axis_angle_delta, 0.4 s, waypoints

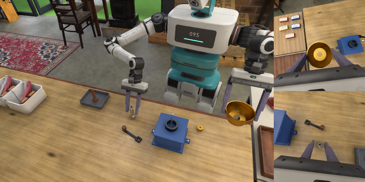R 515 -180 938, 43 6 -90, 13 -99 0, 44. L 465 291 1120, 42 5 -91, 12 -99 0, 102. Base. Camera 1032 211 1695, -60 -40 -69, -50 86 -7

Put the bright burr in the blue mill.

right position: 0.0 0.0 0.2; gripper: 0.0
left position: 0.0 0.0 0.1; gripper: 9.2
base: 0.0 0.0 0.0
